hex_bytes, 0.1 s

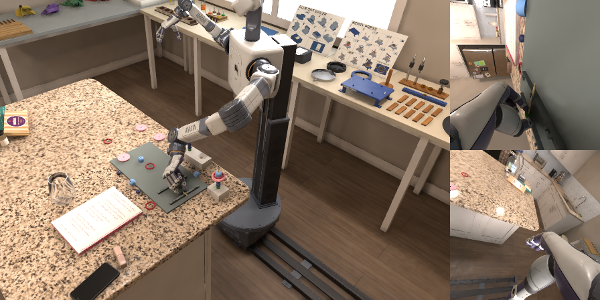R -299 811 2044, 0 100 0, -95 0 -32, 96, tips 15 -12 123, 21 106 124, 4 106 125, -13 107 122, -28 104 102. L -150 1047 1061, 52 66 -54, 72 0 70, 5, tips 15 -32 125, 16 -59 126, 7 -44 73, -10 -40 66, -22 -39 59. Base. Camera 1072, 2 62 79, 100 -3 0

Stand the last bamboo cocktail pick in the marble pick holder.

8008008008008008000008008008008008008008008008008008008008008008007E27FF7E5800800800FFF8008008008008008008008008008008008008038097ED800800800
